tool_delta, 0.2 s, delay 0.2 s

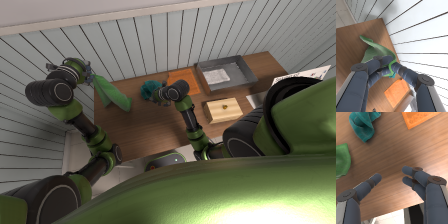R -45 621 357, -8 97 25, 99 11 -10, 39, tips 0 -29 145, 12 27 147, -12 28 147. L -352 413 384, -20 76 61, 27 -56 79, 0, tips 0 5 142, 12 -7 145, -12 -7 145. Base. Camera 835, 0 90 43, 100 0 0

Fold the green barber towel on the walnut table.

R500500500500500500499t500501500i500500500m500499500 L500500500t500487494i500511495m500511495 B500500500
